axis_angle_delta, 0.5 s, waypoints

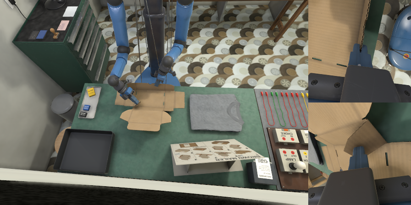R 570 -85 56, 32 63 -71, -1 -74 -67, 0. L 417 50 63, 21 -35 -91, -97 1 -23, 3. Base. Camera 1070 141 1088, -44 -9 -90, -8 100 -6

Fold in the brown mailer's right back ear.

right position: -0.8 -5.8 0.7; rotation: 0.81 0.59 -0.02 0.4
left position: 0.0 0.1 -0.5; rotation: 0.41 0.52 0.75 0.6; gripper: 0.0
base: 0.0 0.0 0.0
